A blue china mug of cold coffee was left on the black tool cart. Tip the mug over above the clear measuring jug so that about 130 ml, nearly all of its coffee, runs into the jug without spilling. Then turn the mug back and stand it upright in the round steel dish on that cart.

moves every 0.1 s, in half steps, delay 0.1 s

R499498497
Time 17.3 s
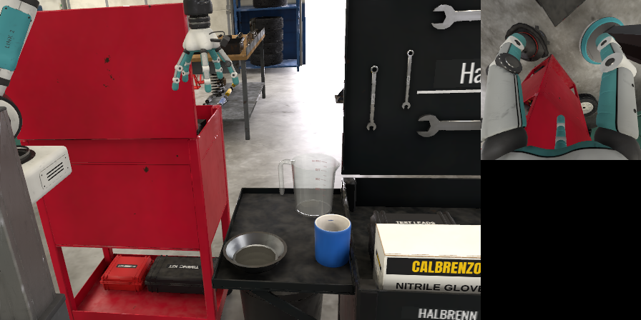C522 R468567573500600500401500515158t500410647i585472647m553573647r447573647l415472647e384484519

R500500494500502500500t500504500i496501500m498497500r502497500l504501500
R505502487500506500500t500507500i493502500m496494500r504494500l507502500
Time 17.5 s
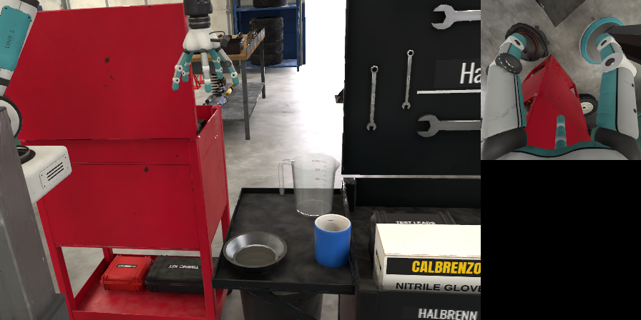C522 R468567573500600500401500515158t500410647i585472647m553573647r447573647l415472647e384484519

R515506471501512498500t500510500i491503500m494492500r506492500l509503500
R527512457501520498500t500510500i490503500m494491500r506491500l510503500
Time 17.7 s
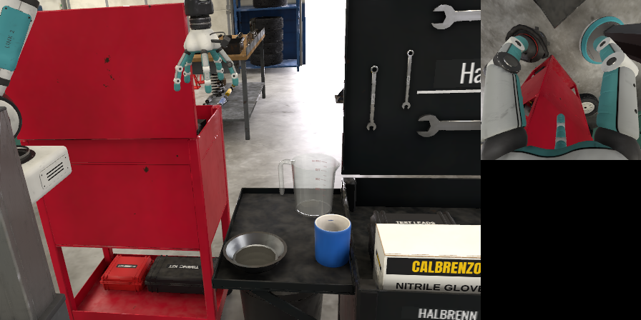C522 R470568570500600500402500520150t500417647i579474647m549567647r451567647l421474647e385484518

R539518440503528497500t500509500i490503500m494491500r506491500l510503500
R549522426503534497500t500506500i490504500m494491500r506491500l510504500
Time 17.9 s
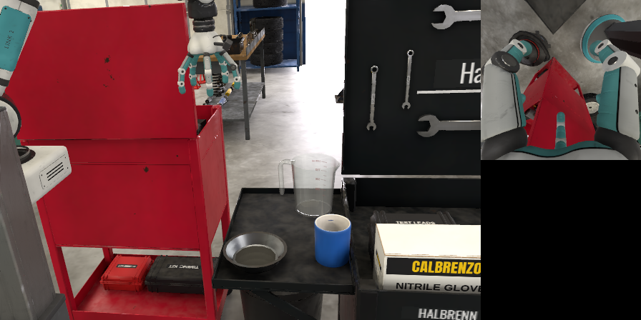C522 R474570564501600501405501530137t500423647i573476647m545562647r455562647l427476647e386485516

R552526417501536496500t500505500i490504500m493491500r507491500l510504500
R553528415501536496500t500505500i490504500m493491500r507491500l510504500
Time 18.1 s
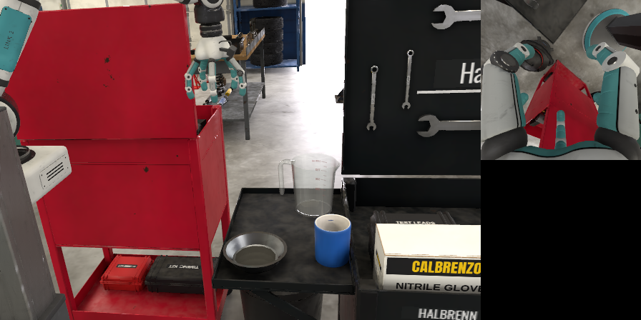C522 R479572558502600502408501539129t500426647i568478647m542558647r458558647l432478647e387485515

R555528416501536496500t500507500i490503500m494492500r506492500l510503500
R555526414501538496500t500508500i496501500m498497500r502497500l504501500
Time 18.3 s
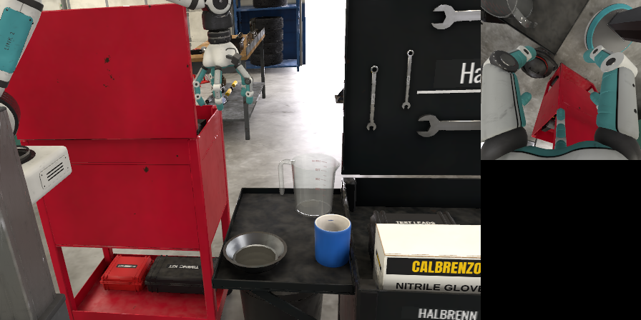C522 R485575549503600502414502552118t500429647i562480647m538552647r462552647l438480647e390486513

R555528414501538496500t500508500i496501500m498497500r502497500l504501500
R556530412501536496500t500498500
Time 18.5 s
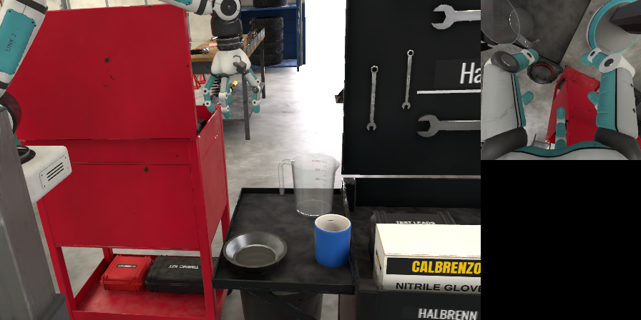C522 R491578540504600502423502564110t500434647i559481647m536550647r464550647l441481647e394487511

R556532412500536496500t500504500i487504499m492489499r508489499l513504499
R555532414500536496500t500499500i499500500m499499500r501499500l501500500
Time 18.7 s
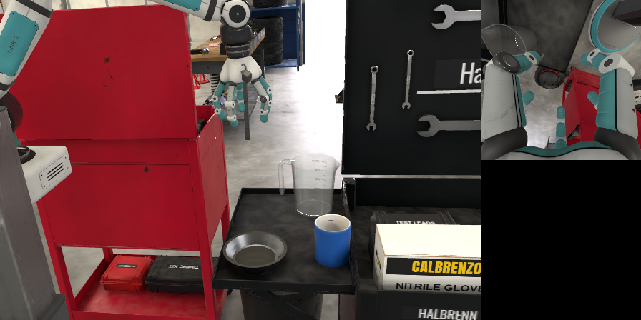C522 R498582530505600502432502574108t500435647i558481647m536549647r464549647l442481647e398489508

R555532416501536496500t500504500
R555534414502534494500t500503500
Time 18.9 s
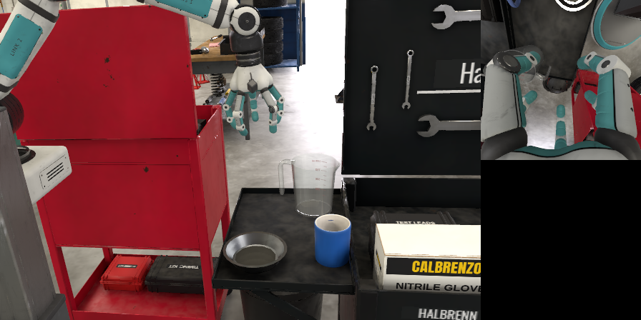C522 R504586521507600501443503582100t500436647i553483647m533545647r467545647l447483647e402492506

R555534414500534494500
R555536416500534494500
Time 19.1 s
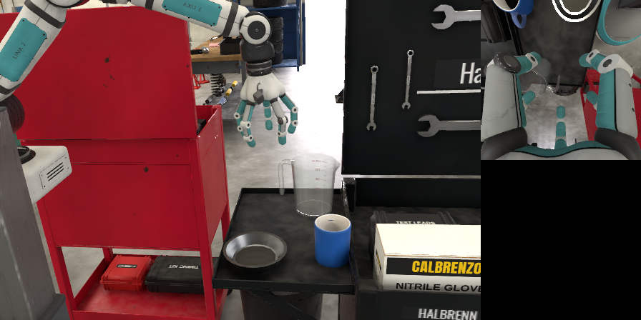C522 R511590511508600501454503589103t500438647i556482647m535548647r465548647l444482647e407495503

R554538418502534494500
R554540418501534496500
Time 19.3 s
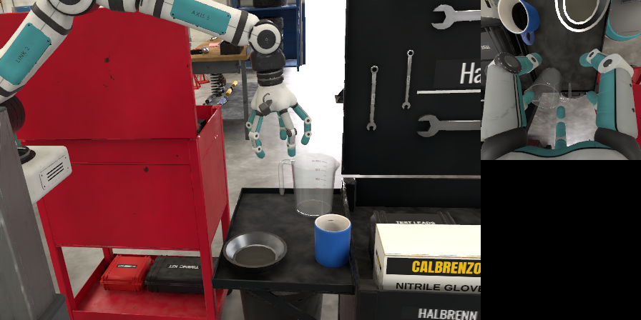C522 R519595500511599501469503595103t500439647i557481647m535548647r465548647l443481647e414502498

R554542418501534496500
R553544419502534494500
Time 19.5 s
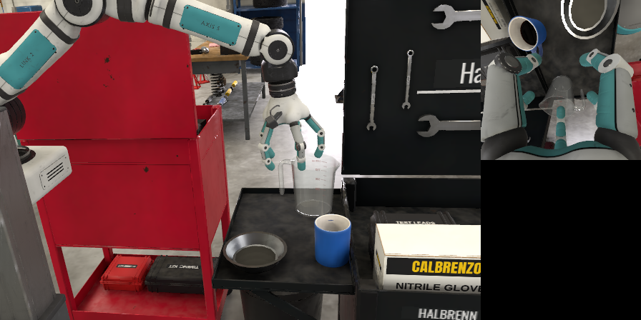C522 R523598493511599500479502598103t500439647i557481647m535548647r465548647l443481647e417505496

R551548421503534492500
R547550424501534492500
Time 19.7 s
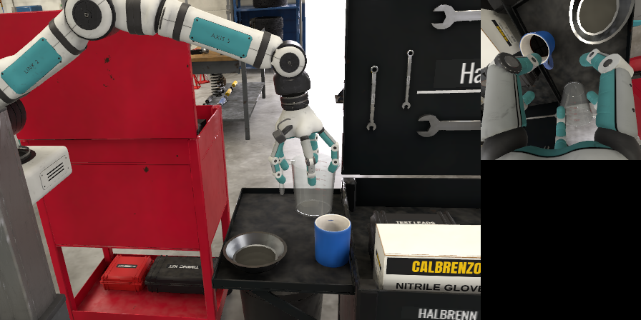C522 R529604484513599500492501600103t500439647i557481647m535548647r465548647l443481647e422511493

R542550432500532494500
R537546446502526494500
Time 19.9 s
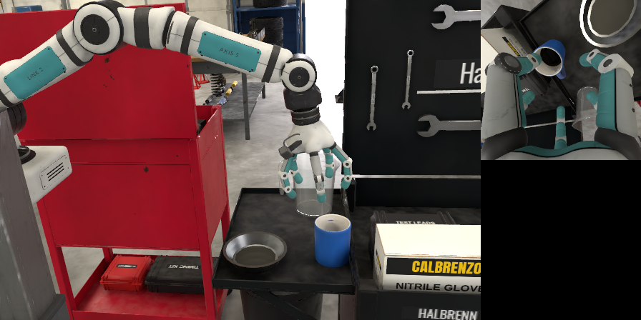C522 R536611474515599498507501600103t500439647i557481647m535548647r465548647l443481647e429522488

R525536462501520496500
R513522477501514496500
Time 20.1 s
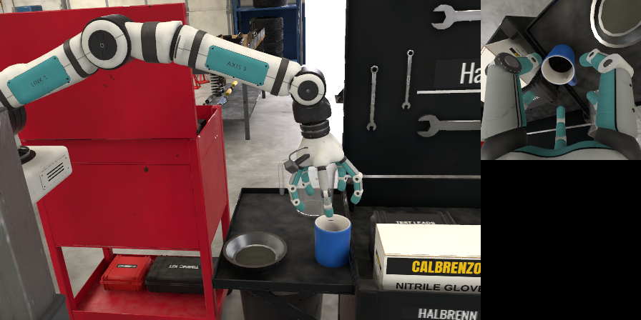C522 R539615470516599498514500599103t500439647i557481647m535548647r465548647l443481647e430525486

R506510489
R501502498499502497500
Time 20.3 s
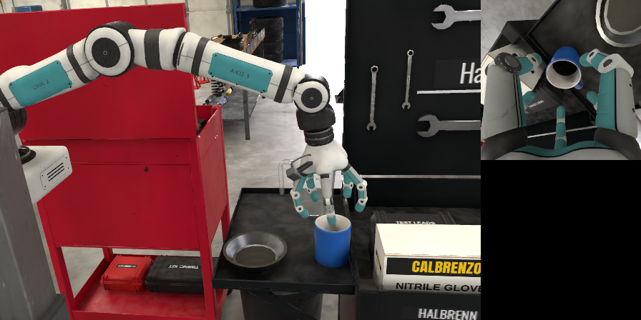C522 R540617468517599498518499598103t500439647i557481647m535548647r465548647l443481647e432528485

hold
hold
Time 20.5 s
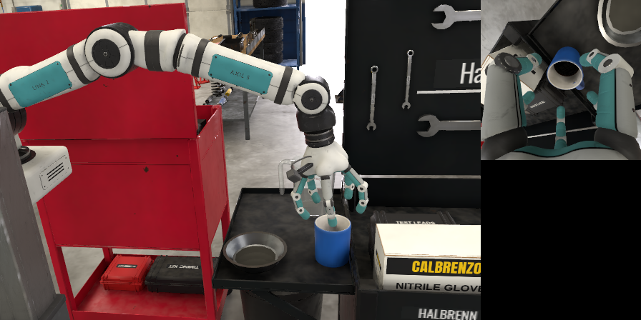C522 R540617468517598497518499598103t500439647i557481647m535548647r465548647l443481647e432529485

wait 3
R497496503
hold
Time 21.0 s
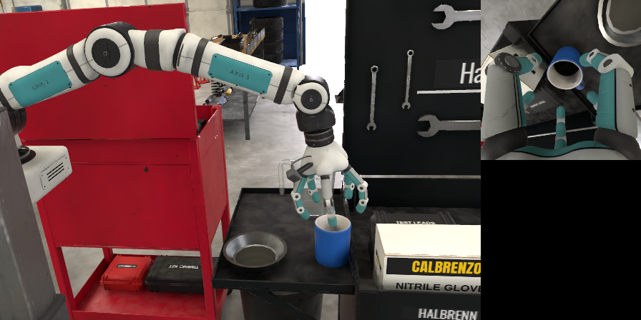C522 R540617468517598497518500598103t500439647i557481647m535548647r465548647l443481647e432529485

hold
hold
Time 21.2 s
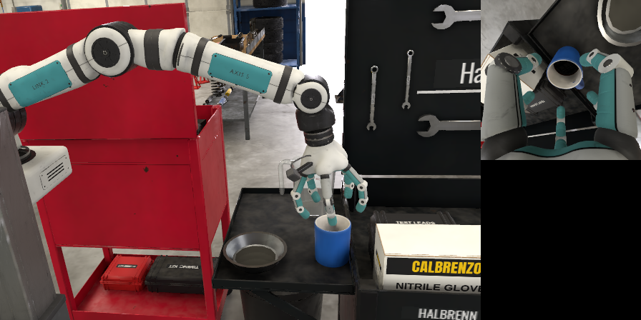C522 R540617468517598497518500598103t500439647i557481647m535548647r465548647l443481647e432528485

R497504501
R499514502
R500528504
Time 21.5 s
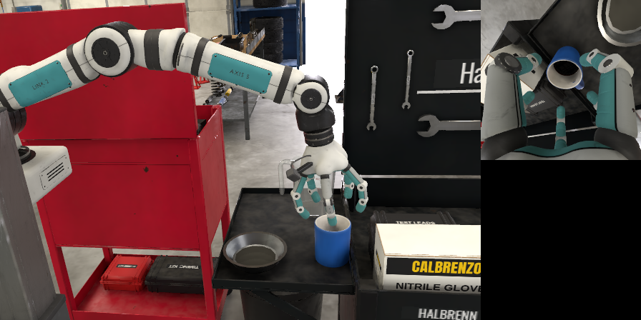C522 R540617468517598497518500598103t500439647i557481647m535548647r465548647l443481647e432529485

R500540504
R500552504
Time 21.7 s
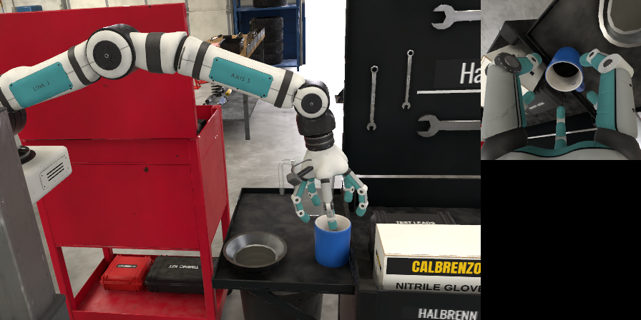C522 R541621469517598497518500598103t500439647i557481647m535548647r465548647l443481647e433532485

R499558502t500501500i499500500m499499500r501499500l501501500
R497552501t500505500i495502500m497496500r503496500l505502500
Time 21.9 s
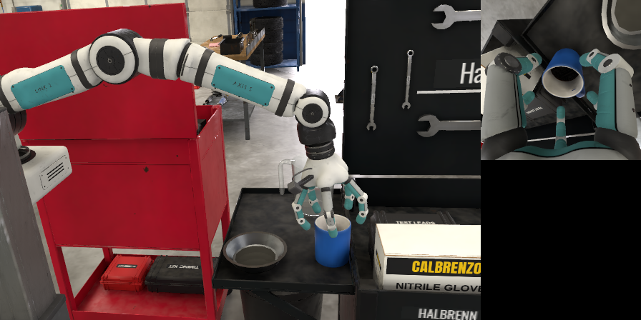C522 R541628469517598497518500598103t500439647i557481647m535548647r465548647l443481647e434535485

R497542501t500508500i492503500m495493500r505493500l508503500
R497530501t500511500i490504500m494491500r506491500l510503500
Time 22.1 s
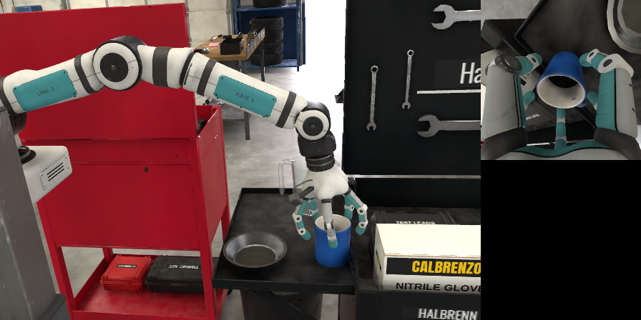C522 R541632469517598497518500598101t500441647i556482647m534547647r466547647l444482647e435536485

R497518501t500511500i489504500m493490500r507490500l511503500
R497506501t500511500i489504500m493491500r507491500l511504500
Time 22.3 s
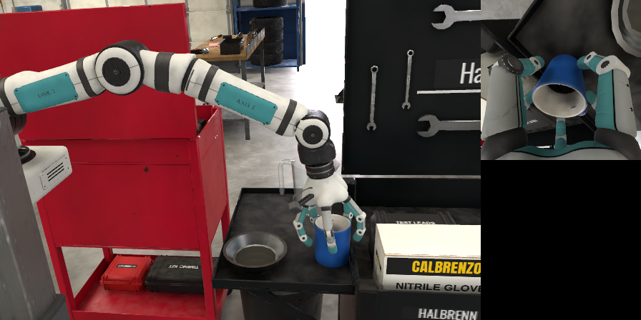C522 R541636469517598497518500598089t500447647i550484647m531542647r469542647l450484647e435538485

Rt500504499i494501499m497495499r503495499l506502499
Rt500511497i485505496m491487496r509488496l515505496
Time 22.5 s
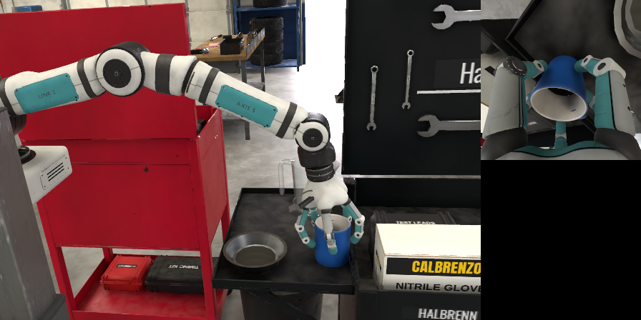C522 R541637469517598497518500598075t500455647i544486647m527537647r473536647l457486647e435539485

Rt500518493i474509490m484478490r516479490l525508490
R498498499t500522492i468511487m481473487r519474487l530510487
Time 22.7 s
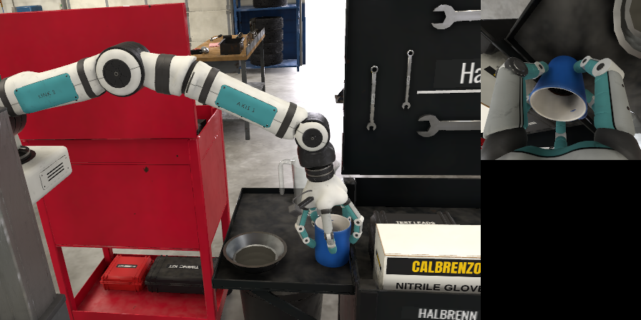C522 R541637469517598497518499598074t500455647i544486647m527537647r474536647l457486647e435539485

Rm481474487
Rr519475487
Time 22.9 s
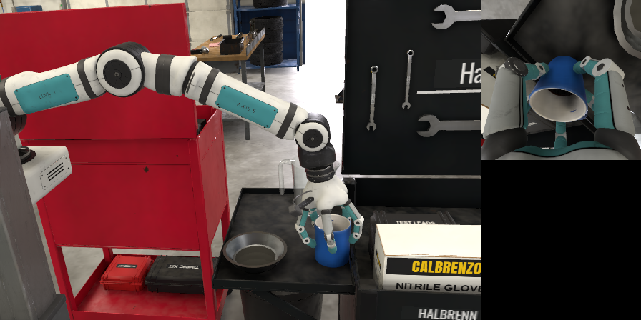C522 R541637469517599497518499598071t500457646i543487646m526536646r474535646l459487646e435539485

Rm481474487
hold
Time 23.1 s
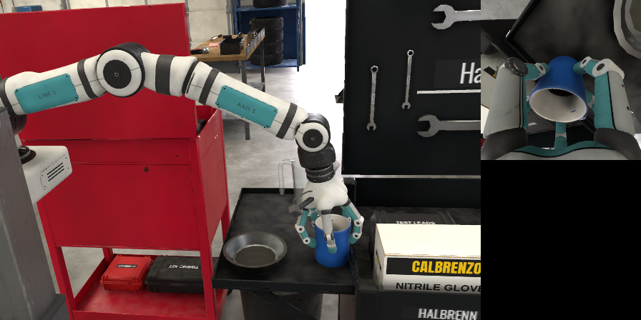C522 R541637469517599497518499598071t500457646i543487646m526536646r474535646l459487646e435539485

R498494499
hold
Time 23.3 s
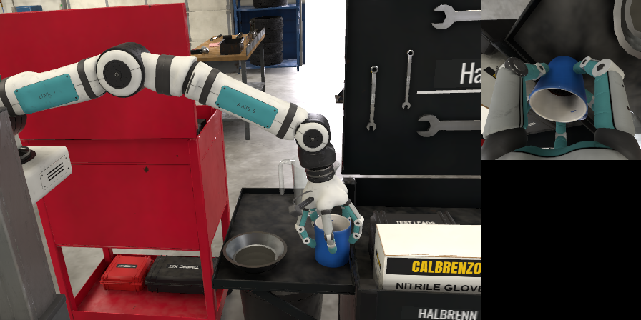C522 R541637469517599497518499598071t500457646i543487646m526536646r474535646l459487646e435539485

hold
hold
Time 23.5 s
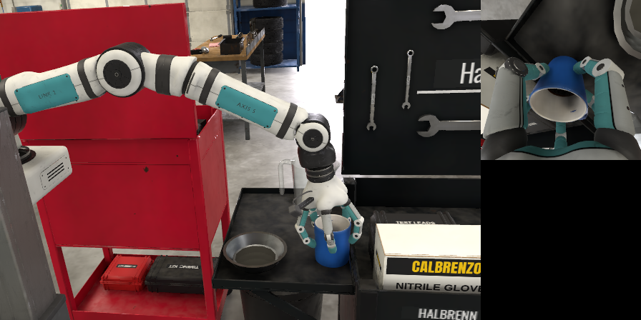C522 R541637469517599497518500598071t500457646i543487646m526535646r475535646l459487646e435539485

R500486500
R500476500
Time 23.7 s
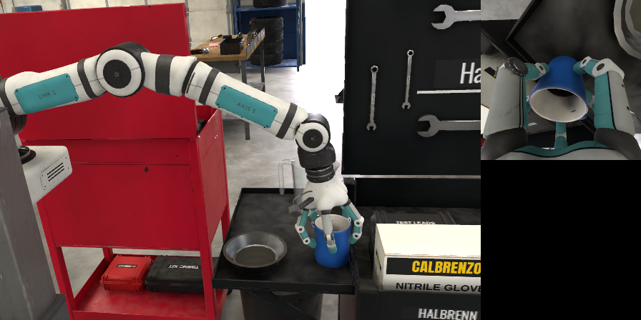C522 R541637469517599497518500598071t500457646i543487646m526535646r475535646l459487646e435539485

R499462502
R499448504
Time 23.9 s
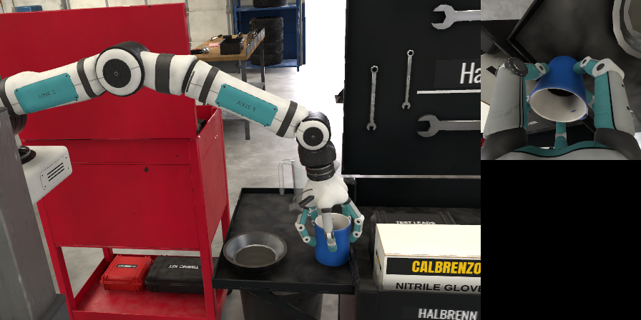C522 R541635469517599497518500598071t500457646i543487646m526535646r475535646l459487646e435537485

R499430508501498498500
R498416512500496496500
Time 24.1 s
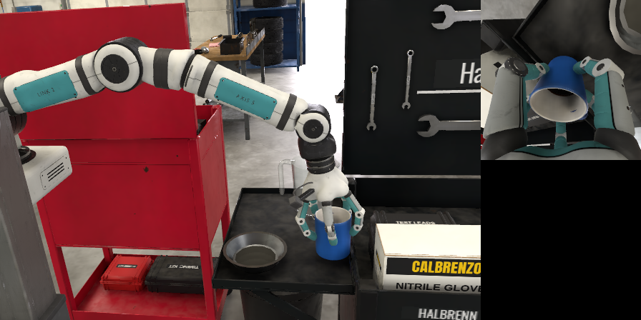C522 R541630469517598497518500598071t500457646i543487646m526535646r475535646l459487646e434536485

R501404520497494490500
R502400529497492486500
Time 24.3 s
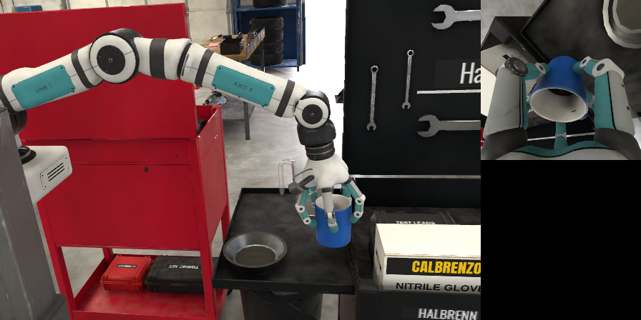C522 R541622470519598497517499599071t500457646i543487646m526535646r475535646l459487646e433530486

R506404541497488480500i469510487m480475487l529509488
R507410550494484475500
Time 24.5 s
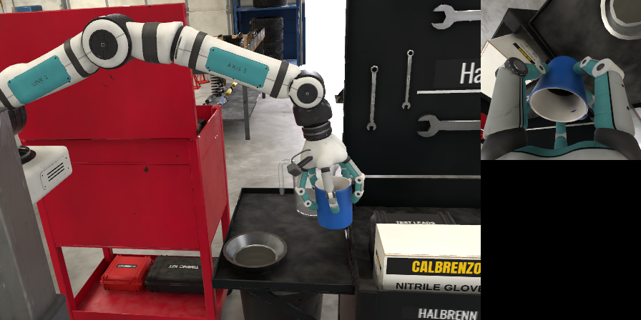C522 R542612473524597497514500599071t500457646i543487646m526535646r475535646l459487646e429523487

R509422561493482472500
R511434568495480473500
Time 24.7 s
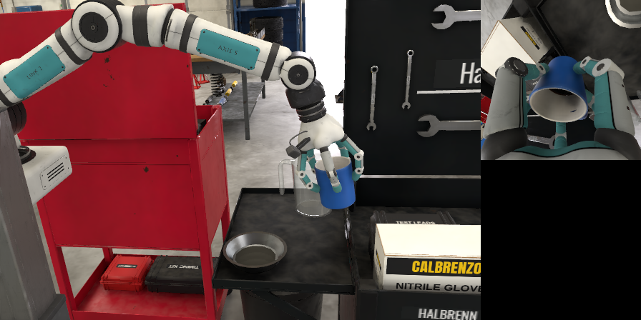C522 R544600479536593496506501600071t500457646i543487646m526535646r475535646l459487646e422511491

R515450576495480473500
R516462578493480472500
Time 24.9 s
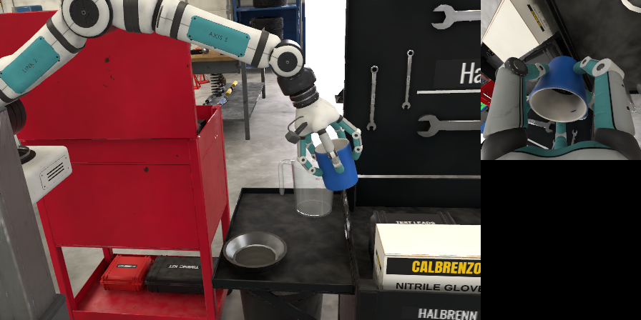C522 R546594487545589498499503600071t500457646i543487646m526535646r475535646l459487646e419507495

R516476583495480473500
R517484587495478473500
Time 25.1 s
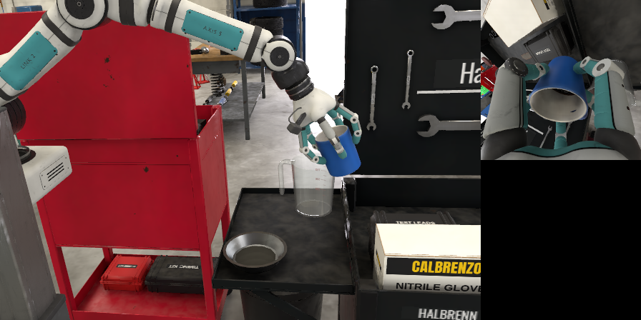C522 R548591494552585499494505600071t500457646i543487646m526535646r475535646l459487646e418505496

R518496590495478473500
R520504590495480473500
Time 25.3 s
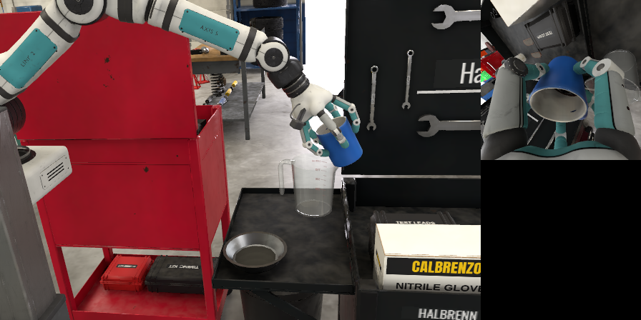C522 R551590506563578503484509598071t500457646i543487646m526535646r475535646l459487646e416504501

R518514585498482476500
R516516578499486480500
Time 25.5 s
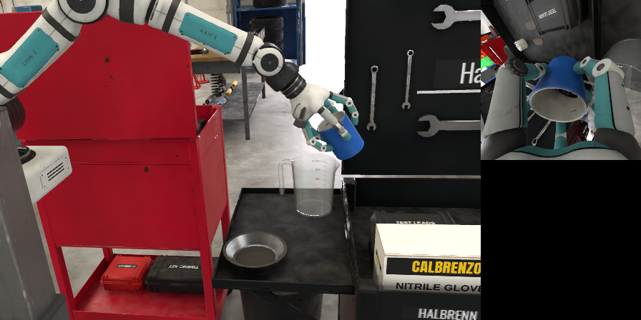C522 R553590513568573505480512597071t500457646i543487646m526535646r475535646l459487646e416504503

R513516562498490489500
R510514548500492494500
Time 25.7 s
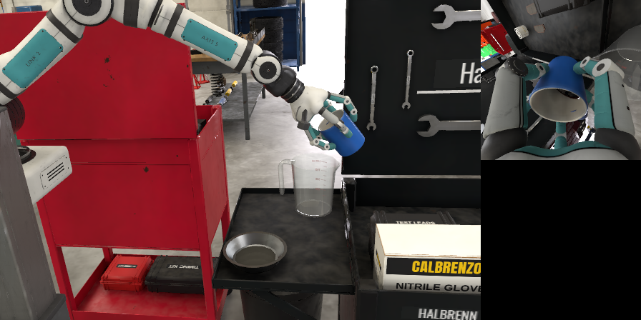C522 R555593524573567509474515596071t500457646i543487646m526536646r475535646l459487646e419507507

R505508532501494496500
R500504517
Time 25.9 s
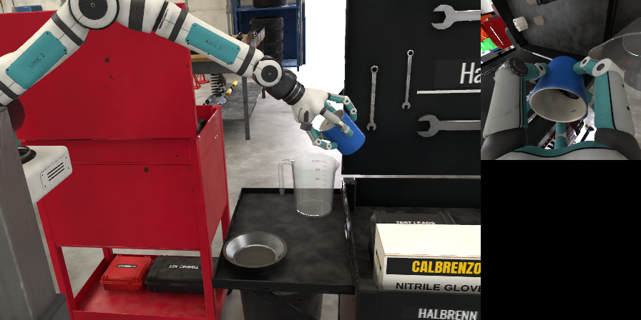C522 R557595528574566511473515595071t500457646i543487646m526535646r475535646l459487646e419508507

R497496508
R497496503
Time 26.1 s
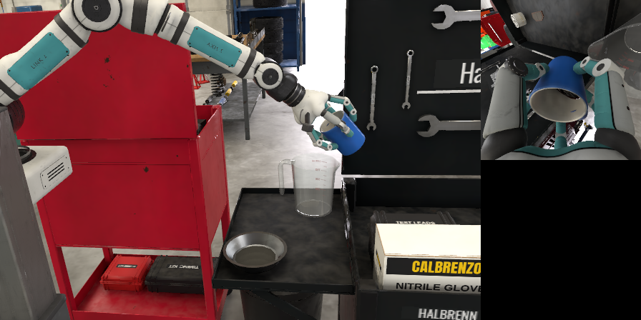C522 R557596530574566512472515595071t500457646i543487646m526535646r475535646l459487646e420509508

hold
Rm479475487
